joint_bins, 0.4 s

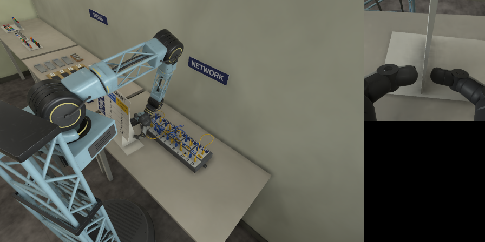R joints 21 79 21 99 -14 52 -63, 454 47 56, -69 25 -68, 34 94 0, 16, tips 0 -21 158, 30 125 157, 0 18 160, -30 117 164. Torso joints 773. Base. Camera -250 -558 1050, 68 26 -69, 41 -91 6

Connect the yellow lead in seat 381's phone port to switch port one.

128 128 128 128 128 128 128 9 128 133 128 128 127 128 128 124 128 128 131 126 128 128 128 128
